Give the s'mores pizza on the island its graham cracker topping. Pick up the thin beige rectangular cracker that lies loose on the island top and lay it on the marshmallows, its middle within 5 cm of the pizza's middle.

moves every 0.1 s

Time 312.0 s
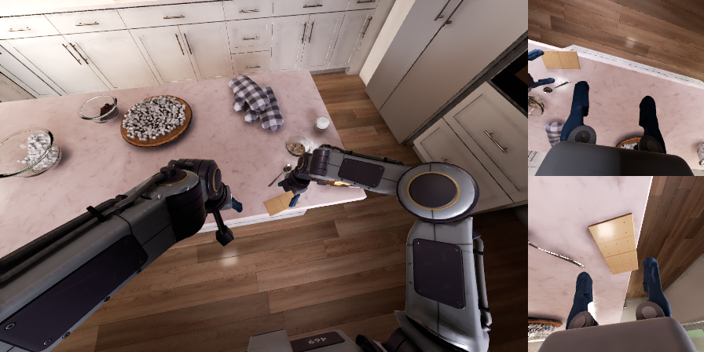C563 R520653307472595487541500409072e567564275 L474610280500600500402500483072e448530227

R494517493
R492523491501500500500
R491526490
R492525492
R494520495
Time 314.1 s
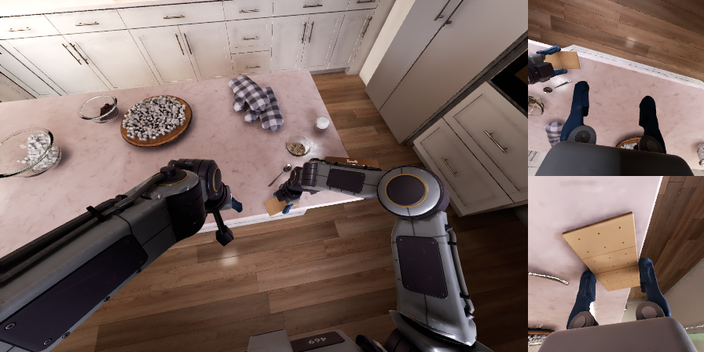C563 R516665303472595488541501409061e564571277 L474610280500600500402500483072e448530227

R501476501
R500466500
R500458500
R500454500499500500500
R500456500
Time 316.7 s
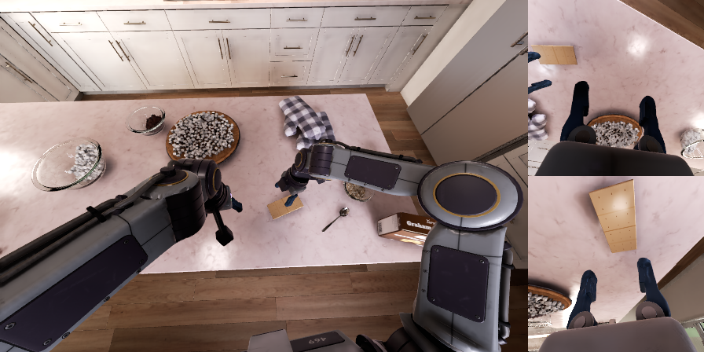C565 R519647298472595487541500409058e571562267 L476615276500600500401500483072e450536223

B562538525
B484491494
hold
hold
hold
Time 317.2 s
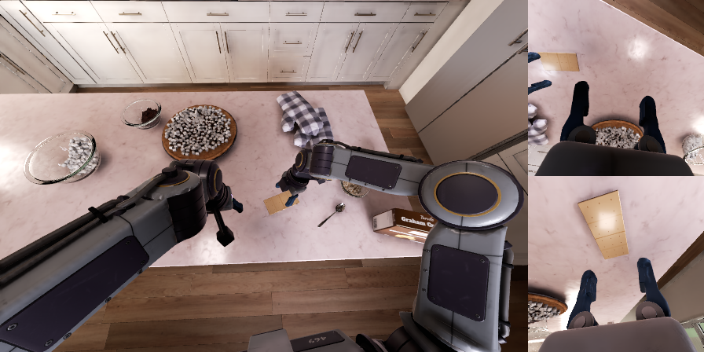C564 R517642305472595487542500409058e568557275 L474611282500600500402500482072e447531230

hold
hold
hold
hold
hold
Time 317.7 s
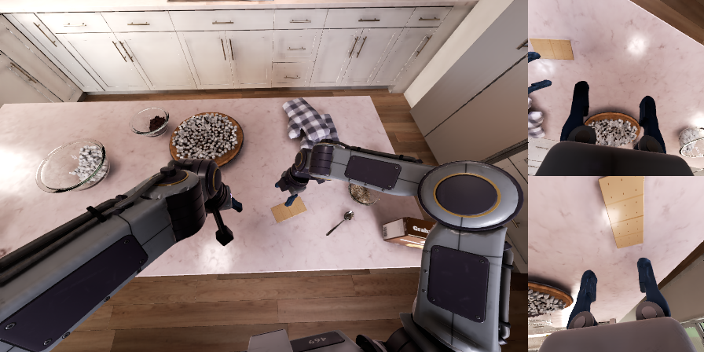C562 R515642305471595488540500408058e567557273 L472611283500600500401500484072e446531230

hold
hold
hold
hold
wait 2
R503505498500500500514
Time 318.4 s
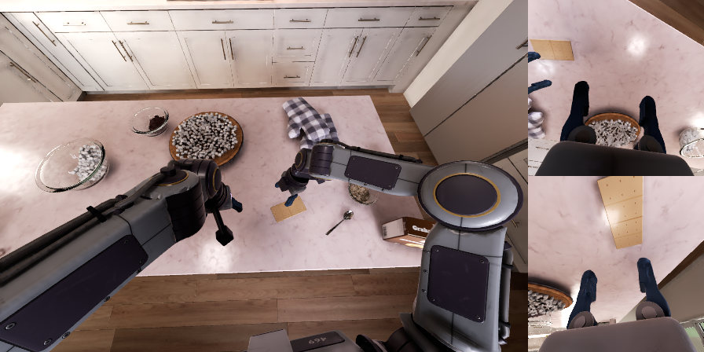C562 R515642305472595488540500408058e567557273 L473611283500600500401500484072e446531230

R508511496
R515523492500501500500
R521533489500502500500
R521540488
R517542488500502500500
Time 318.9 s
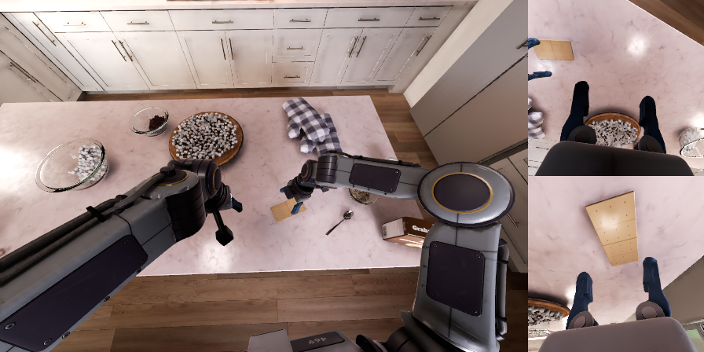C562 R522653302471595488539500408072e571561274 L473611283500600500401500484072e446531230

R509539491
R501534493
R497527495500501500500
R496519497
R497512499
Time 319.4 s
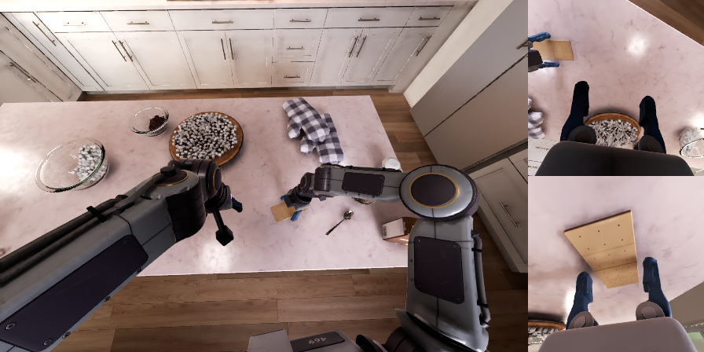C562 R522665299471595488537500407072e570568277 L473611283500600500401500484072e446531230

hold
R499503499
hold
hold
R500500500500500500487
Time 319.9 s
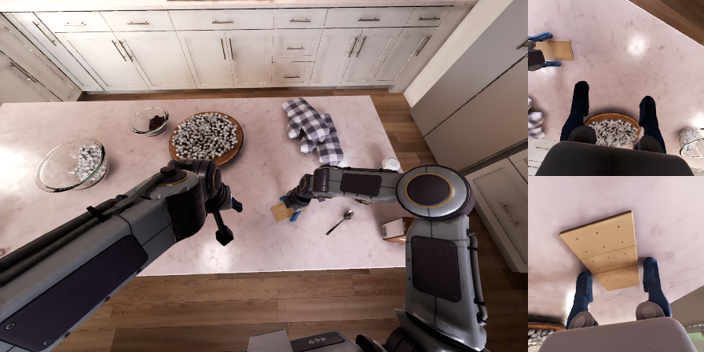C562 R522666299471595488537500407072e570569278 L473611283500600500401500484072e446531230

hold
hold
hold
hold
R500498500
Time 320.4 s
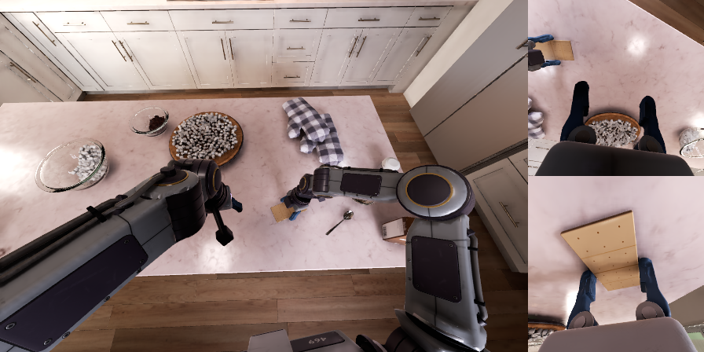C562 R522666299471595488537500407061e570569278 L473611283500600500401500484072e446531230

R500493500500500500497
R500485500
R500476500
R500466500e509480491
R500458500
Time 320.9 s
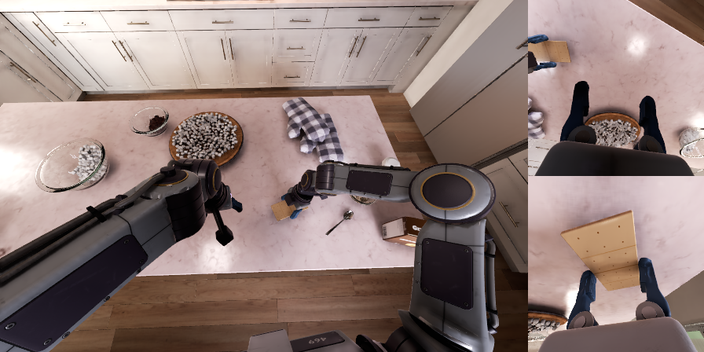C562 R522658299471595489537500407061e571565276 L473611283500600500401500484072e446531230

R500455500
R500456500
R500464500
R500474500
hold
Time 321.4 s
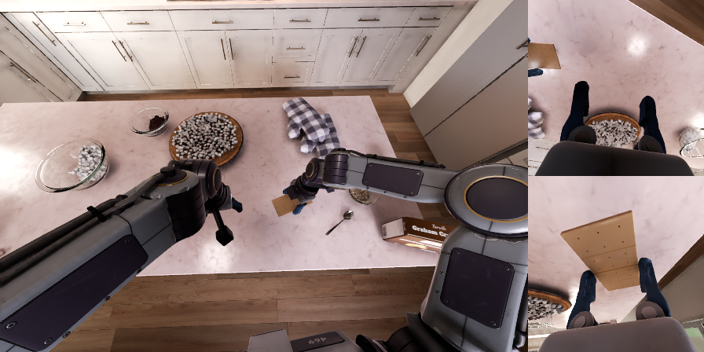C562 R522643299471595489537500407060e574556271 L473611283500600500401500484072e446531230

R499493500
hold
R500499500
hold
hold
B502501501
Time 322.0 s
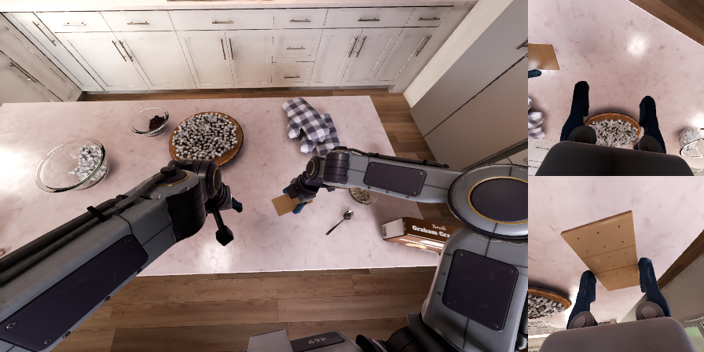C562 R522642299471595488537500407060e574555270 L473611283500600500401500484072e446531230

B508505503
B518510506
B528516509
B537522512
B544526514
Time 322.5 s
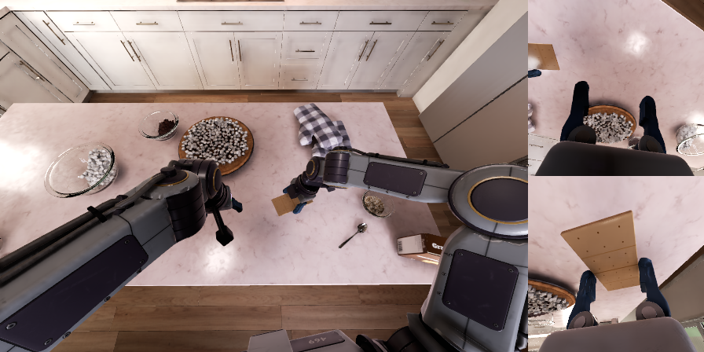C564 R518644295471595488538500408060e573556265 L469613279500600500402500483072e445532224

B549530516
B554532518
B557534519
B558535520
B557535520
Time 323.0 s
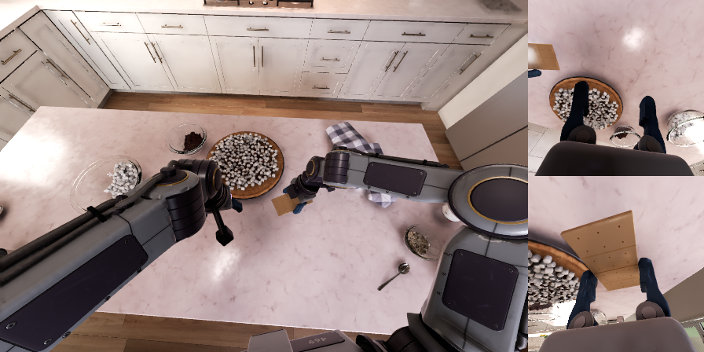C564 R519643300471595488539500408060e575556268 L470612283500600500402500482072e447532227

B556533519
B552531517
B547528515
B540524513
B533519511
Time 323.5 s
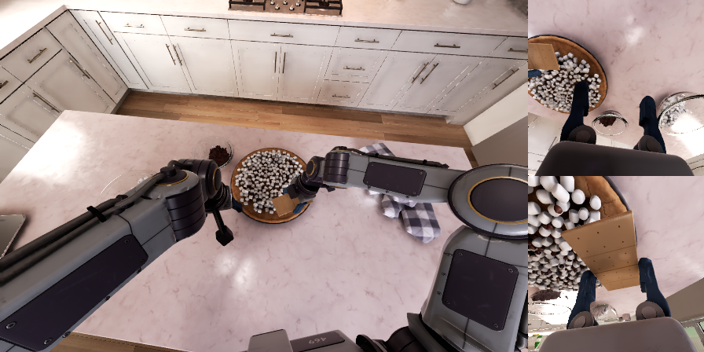C563 R521641301471595488538500408060e576554271 L472610285500600500401500483072e448530230

B524514508
B515508505
hold
hold
hold
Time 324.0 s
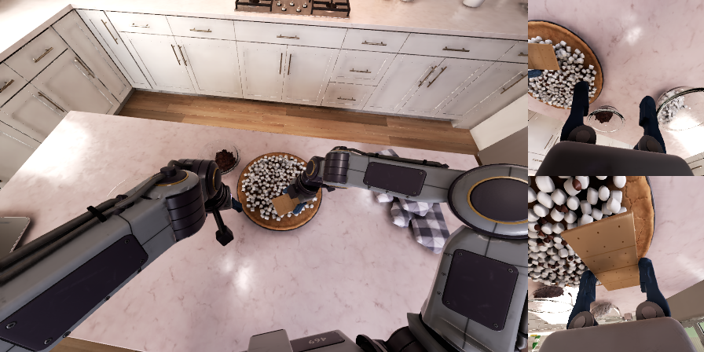C563 R525640299471595488538500408060e577553270 L475609282500600500401500483072e449529229

hold
hold
hold
R500500501
R498500505
R495501511
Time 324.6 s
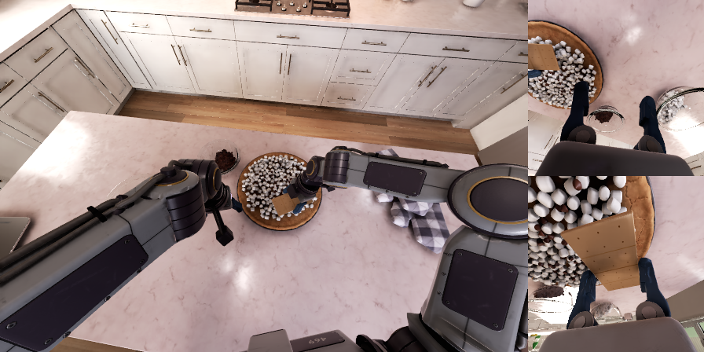C563 R524640300471595488538500407060e577553270 L475609282500600500401500483072e449529229

R489502522
R484504532
R481508539
R480514540
R483520535
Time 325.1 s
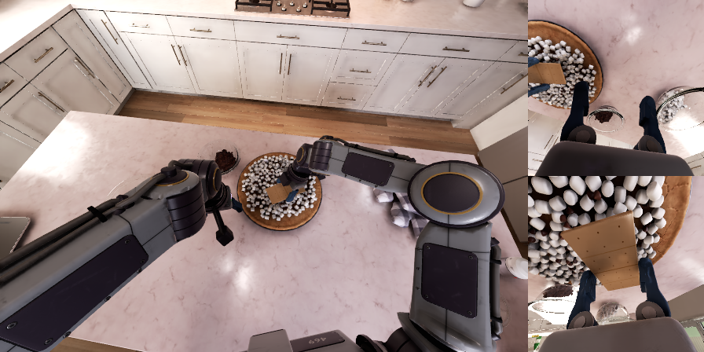C563 R519642310471595488538499408060e567559275 L475609282500600500401500483072e449529229

R486524528
R491525520
R494523513
R497518508
R498513504
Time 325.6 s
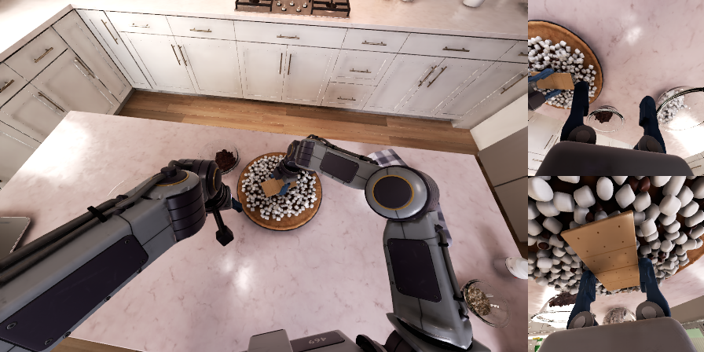C563 R515651319471595488538500408061e559568279 L475609282500600500401500483072e449529229

hold
R500504501
hold
hold
R500501500
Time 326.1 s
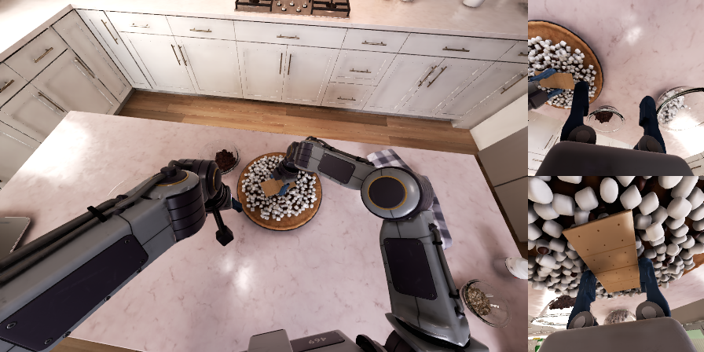C563 R515653320471595488538500408061e558569279 L475609282500600500401500483072e449529229

hold
hold
hold
hold
hold
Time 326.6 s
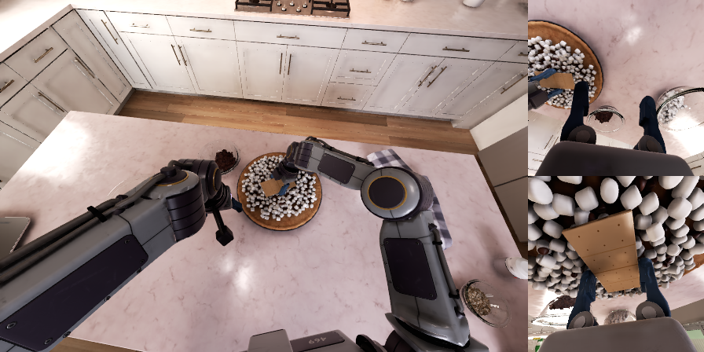C563 R515653320471595488538500407061e558570279 L475609282500600500401500483072e449529229

hold
hold
hold
R500501500500500500511
hold
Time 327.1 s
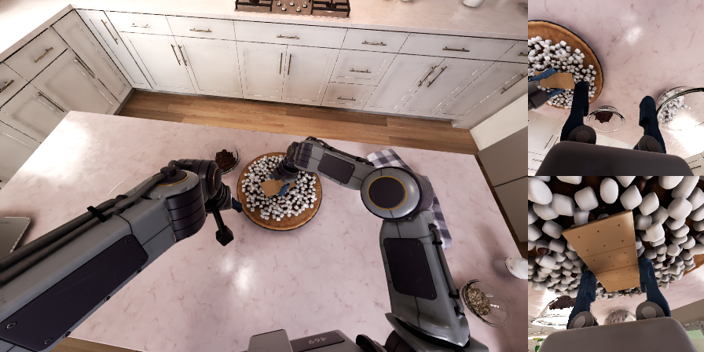C563 R515653320471595488538500407061e558570279 L475609282500600500401500483072e449529229

hold
R500500500
hold
hold
R500497500
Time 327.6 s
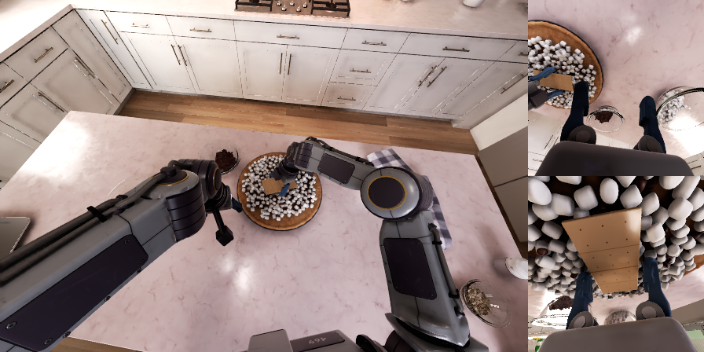C563 R515653320471595488538500407072e558570279 L475609282500600500401500483072e449529229

R501493500
R502485501
R504476502
R508464504
R514454506
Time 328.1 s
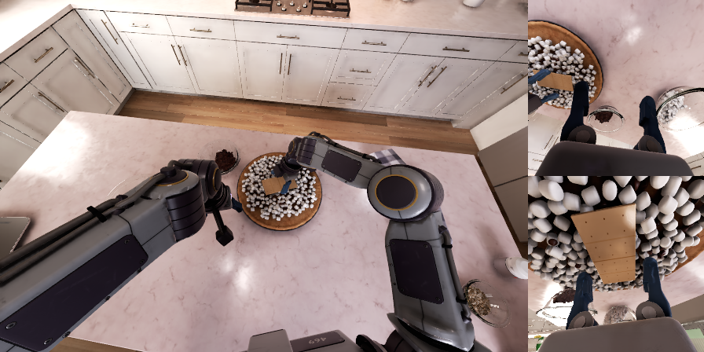C563 R516647320471595489538500407072e560565278 L475609282500600500401500483072e449529229

R519448508
R523446509
R522453509
R518464507
R512477505
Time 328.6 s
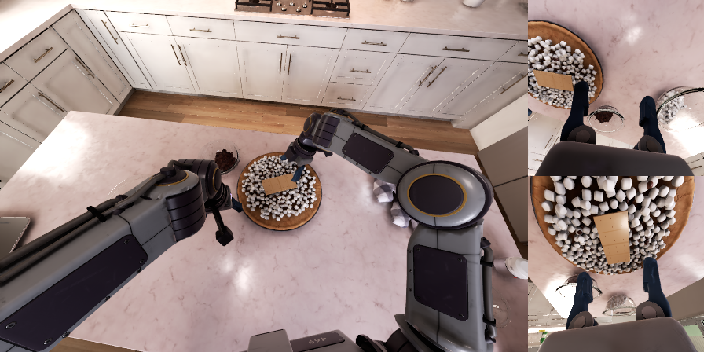C563 R524628324471595489538500407072e563555273 L475609282500600500401500483072e449529229

hold
hold
hold
hold
hold
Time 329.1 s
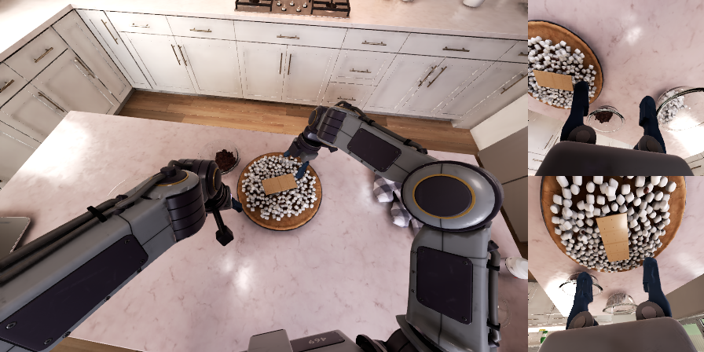C563 R525625324471595488538500407072e564554273 L475609282500600500401500483072e449529229

hold
hold
hold
hold
hold
hold
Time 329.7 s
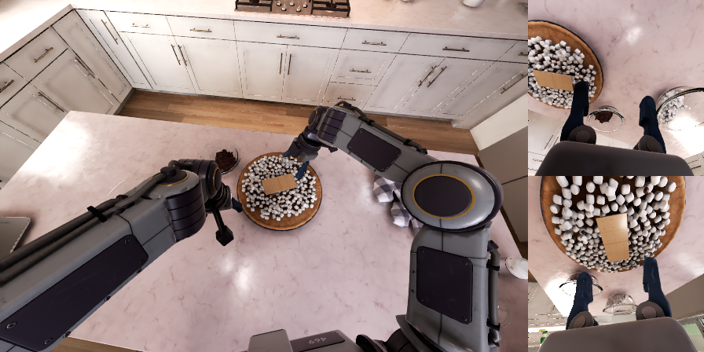C563 R525625324471595488538500407072e564554273 L475609282500600500401500483072e449529229

hold
hold
hold
hold
hold
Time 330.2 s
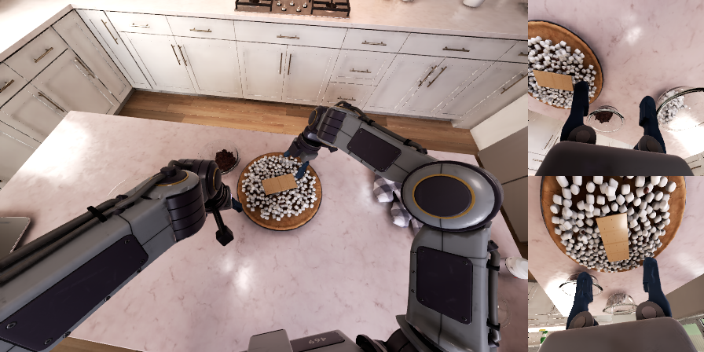C563 R525625324471595488538500407072e564554273 L475609282500600500401500483072e449529229

hold
hold
hold
hold
hold
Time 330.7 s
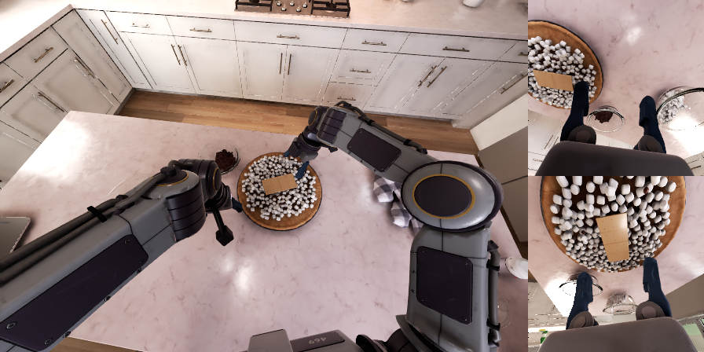C563 R525625324471595488538500407072e564554273 L475609282500600500401500483072e449529229

done
